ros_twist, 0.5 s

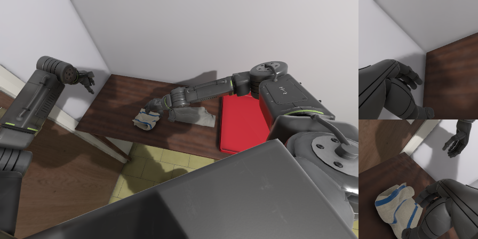R 494 -27 70, 12 17 -98, 55 81 21, 49, tips 13 9 105, 18 70 106, 3 70 105, -10 70 102, -23 72 92. L 670 208 173, 0 0 -100, -100 0 0, 43, tips 13 -11 105, 18 -67 105, 3 -67 105, -10 -67 102, -23 -69 92. Base. Camera 117 -23 632, 47 -17 -87, -34 -94 0

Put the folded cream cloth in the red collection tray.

right_twist: {linear: {x: -0.001, y: 0.043, z: 0.000}, angular: {x: -0.11, y: 0.07, z: 0.00}}
right_gripper: {position: 0.054}
right_thumb: {thumb_x: -0.001, thumb_y: -0.005, thumb_z: 0.000}
right_index: {index_x: 0.000, index_y: 0.006, index_z: 0.000}
right_middle: {middle_x: 0.000, middle_y: 0.006, middle_z: 0.000}
right_ring: {ring_x: 0.001, ring_y: 0.006, ring_z: 0.000}
right_little: {little_x: -0.001, little_y: 0.005, little_z: -0.001}
left_twist: {linear: {x: 0.000, y: -0.001, z: 0.000}, angular: {x: 0.00, y: 0.00, z: 0.00}}
left_gripper: {position: 0.043}
left_thumb: {thumb_x: 0.000, thumb_y: 0.000, thumb_z: 0.000}
left_index: {index_x: 0.000, index_y: 0.000, index_z: 0.000}
left_middle: {middle_x: 0.000, middle_y: 0.000, middle_z: 0.000}
left_ring: {ring_x: 0.000, ring_y: 0.000, ring_z: 0.000}
left_little: {little_x: 0.000, little_y: 0.000, little_z: 0.000}
cmd_vel: {linear: {x: 0.000, y: 0.000}, angular: {z: 0.000}}
